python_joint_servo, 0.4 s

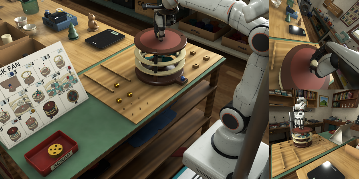R joints 4 -11 101 -44 71 23, 559 -96 228, 1 -1 -100, 77 -64 1, 16, tips 21 48 176, 33 86 177, 8 85 178, -15 61 80, -31 60 72. Torso joints 305. Base. Camera -240 860 883, 56 -54 -62, -71 -70 -3
arm.servo_j([0.067, -0.193, 1.765, -0.766, 1.236, 0.396])
arm.gripper.move(0.016)
arm.move_thumb(0.021, 0.048, 0.176)
arm.move_index(0.033, 0.086, 0.177)
arm.move_middle(0.008, 0.085, 0.178)
arm.move_ring(-0.015, 0.061, 0.080)
arm.move_little(-0.031, 0.060, 0.072)
torso.move(0.305)
base.move(0.000, 0.000, 0.000)

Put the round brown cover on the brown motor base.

arm.servo_j([0.068, -0.195, 1.787, -0.763, 1.212, 0.412])
arm.gripper.move(0.001)
arm.move_thumb(0.023, 0.073, 0.167)
arm.move_index(0.031, 0.072, 0.172)
arm.move_middle(0.008, 0.072, 0.173)
arm.move_ring(-0.015, 0.061, 0.079)
arm.move_little(-0.030, 0.059, 0.072)
